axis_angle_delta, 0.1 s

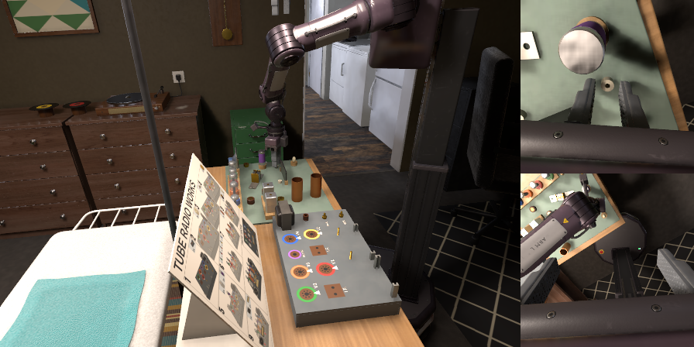R 436 87 574, 0 0 -100, 0 -100 0, 110. L 444 149 32, 0 0 -100, -4 -100 0, 26. Base. Camera 41 1250 595, 35 -81 -46, -93 -38 -5

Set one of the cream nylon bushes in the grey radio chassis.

right position: 0.0 0.0 0.0
left position: 0.0 0.0 -0.8; rotation: -0.41 -0.72 -0.55 0.1; gripper: 0.0
base: 0.0 0.0 0.0
